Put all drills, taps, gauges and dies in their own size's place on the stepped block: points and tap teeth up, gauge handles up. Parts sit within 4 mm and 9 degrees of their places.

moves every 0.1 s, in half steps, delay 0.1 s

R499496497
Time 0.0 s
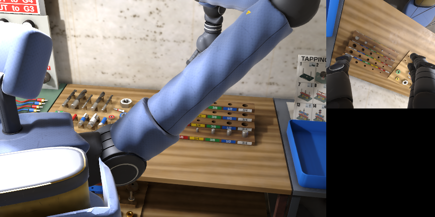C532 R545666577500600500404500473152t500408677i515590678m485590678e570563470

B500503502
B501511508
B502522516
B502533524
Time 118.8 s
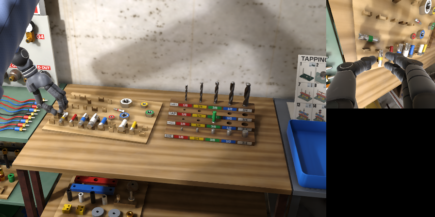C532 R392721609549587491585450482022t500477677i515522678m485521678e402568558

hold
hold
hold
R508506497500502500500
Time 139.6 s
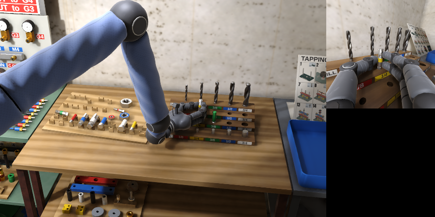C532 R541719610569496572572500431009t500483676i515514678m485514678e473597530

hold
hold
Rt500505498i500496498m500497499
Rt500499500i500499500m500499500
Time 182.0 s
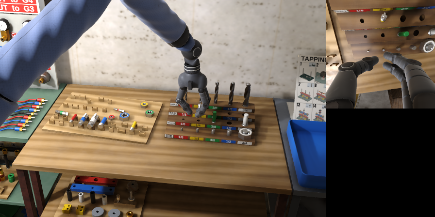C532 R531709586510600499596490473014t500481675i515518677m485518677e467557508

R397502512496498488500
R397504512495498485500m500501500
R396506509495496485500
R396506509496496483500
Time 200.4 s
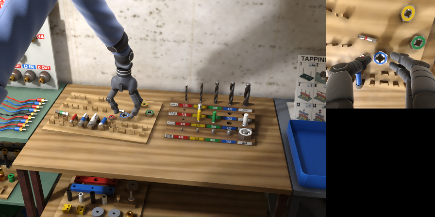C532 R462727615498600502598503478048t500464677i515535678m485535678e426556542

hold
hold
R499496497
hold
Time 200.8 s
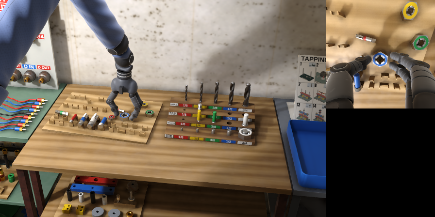C532 R462729615498600502598503478048t500464677i515535678m485535678e427558543

Rt500504500i500496500m500495500
Rt500505500
Rt500505500i500496500m500495500
Rt500505500i500496500m500495500
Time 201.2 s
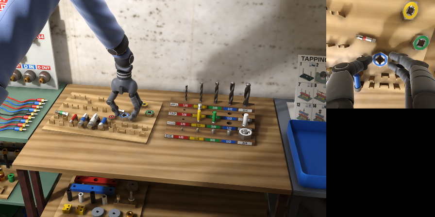C532 R462729615498600502598503478041t500467677i515532678m485531678e427558543

Rt500499500i500496500m500495500
Ri500496500m500499500
Rt500502499i500501500m500499499
Rt500511497i500496499m500494498
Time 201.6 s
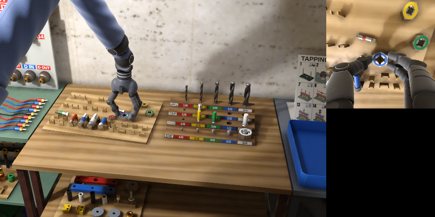C532 R462729615498600502598503478039t500467677i515528678m485529679e427558543

Rt500519494i500490497m500488496
Rt500522493i500485495m500484495
Rm500483495
hold
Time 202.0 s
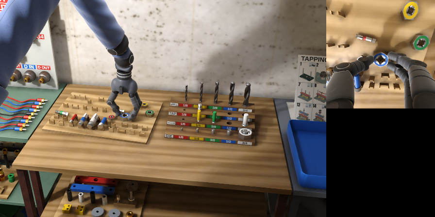C532 R462729615498600502598503478034t500471676i515528677m485528678e427558543

Rt500517495i500487497m500485496
Rt500513496i500490497m500488497
hold
R499494497
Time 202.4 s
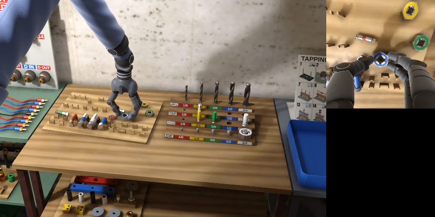C532 R462729615498600502598503478035t500471676i515528678m485528678e427558543

R499480497
R501462496
R508440495500506500500
R523428492500514500500t500510497i500494499m500492498
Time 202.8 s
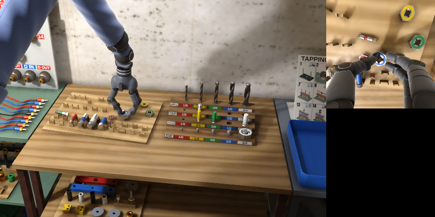C532 R463724615497600502597503478023t500477675i515523676m485523677e426556541

R552430482501532498500t500511497i500494499m500491498
R581442473499550497500t500513496i500493499
R595452470498560499500t500515495i500492498m500489497
R595458470498560499500t500516494i500491497m500488496
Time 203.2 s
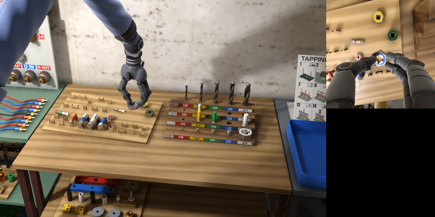C532 R476711611499600502587502451022t500477675i515522676m485522677e431549532

R596460468499562497500i500490497m500487496
R596460468499562497500t500517493i500489497m500486496
R597464466499562497500t500518493
R600470468499564497500
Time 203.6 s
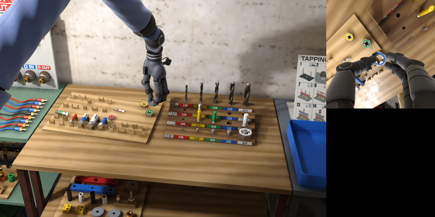C532 R497703604500600502556502417022t500477676i515521676m485522677e443547522

R603480467498564499500
R603486467498564499500
R603496467501566498500t500520492
R601500466501566498500
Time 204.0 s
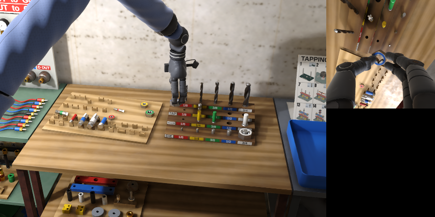C532 R519700597500600501510501401022t500477676i515521676m485521677e456551514

R602510464501564498500
R601516466501564498500
R599524465501564498500
R598526467501562496500
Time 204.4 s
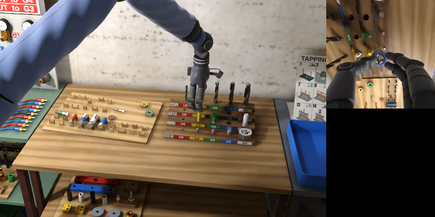C532 R541704590500600501462501408022t500477676i515521676m485521677e469560508

R598528469501562496500
R596530468501560496500
R584534472501554496500
R569538477501544496500
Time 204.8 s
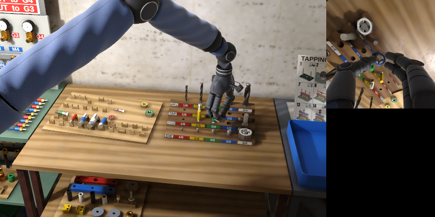C532 R563711583502600502425503434022t500477676i515521676m485521677e481574504

R540536485499526497500
R516530491499512497500
R503516497
hold
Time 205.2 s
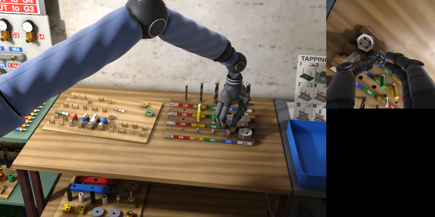C532 R571720581503600501414503449022t500477676i515521676m485521677e487584504

hold
hold
R498496499
hold
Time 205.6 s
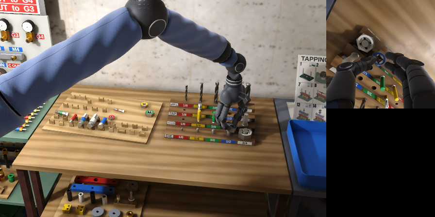C532 R571720580504600501414504448022t500477676i515521676m485521677e487584505

R496496500
R496496500
hold
hold
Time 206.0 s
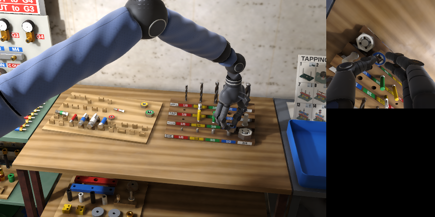C532 R570720581504600501415504448022t500477676i515521676m485521677e487584505

hold
hold
hold
R496492499503500499500
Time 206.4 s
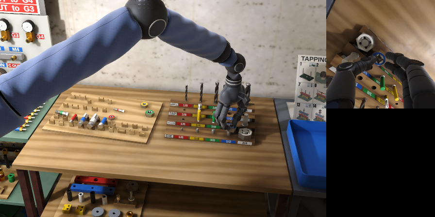C532 R570720581504600501415504448022t500477676i515521676m485521677e487584505

R496488499503500497500
R497488497504500495500
R495494496503500493500
R495496496505500493500
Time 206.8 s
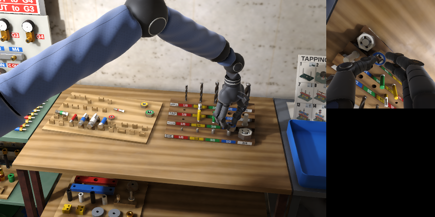C532 R570719581506600503415507448022t500477676i515521676m485521677e487582503

R494496498504500495500
R494496498504500495500
R494496498505500493500
R495494496505500493500
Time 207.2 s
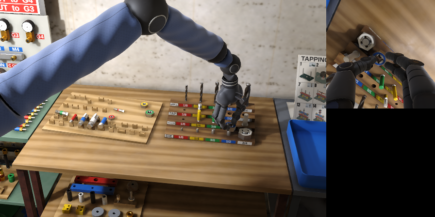C532 R569719581511599506415512448022t500477676i515521676m485521677e487580500

R495494496504500495500
R494496498504500495500
R496498499505500493500t500520491i500490498m500487496
R494496498505500493500
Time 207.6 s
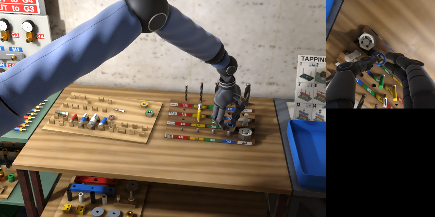C532 R569719580515598509416517449022t500477676i515521676m485521677e487577497

R494494498504500495500
R495494496502500494500
R497496497502500494500
hold
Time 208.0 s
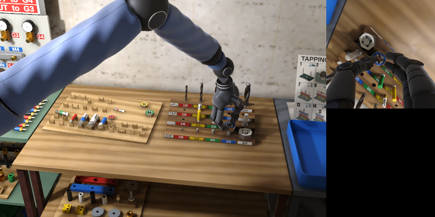C532 R569719580519597511417522449022t500477676i515522677m485522678e487575495

hold
hold
hold
hold
